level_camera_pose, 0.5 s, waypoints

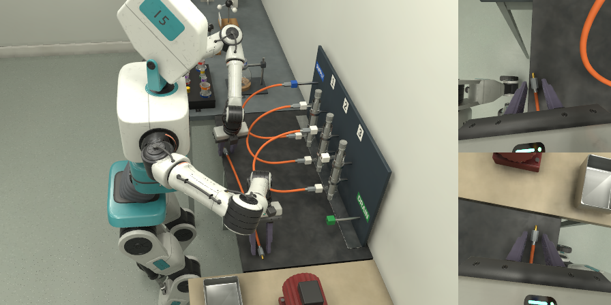R 138 1285 951, 5 95 -30, -99 0 -17, 40. L 21 1283 1438, -10 95 30, 95 0 32, 40. Base. Camera 1300, 2 67 74, 100 -3 0
R535821488505595470401500483040 L505821609490595530595500532040 B500500500

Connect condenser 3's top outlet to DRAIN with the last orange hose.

R535821488505595470401500483000 L505821609490595530595500531003
